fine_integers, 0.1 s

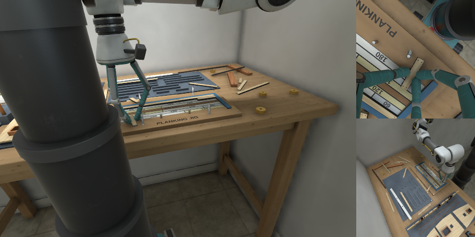R 201 -77 845, 0 0 -100, -8 100 0, 8, tips 0 -17 200, 5 4 201, -6 4 200. Base. Camera -240 -78 1070, 84 -25 -49, -32 -95 -6
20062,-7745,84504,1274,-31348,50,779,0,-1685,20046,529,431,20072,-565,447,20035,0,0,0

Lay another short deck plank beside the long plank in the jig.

20106,-7811,84367,1266,-31353,68,0,0,-685,19746,-471,-269,19572,235,-153,19635,2,-3,2
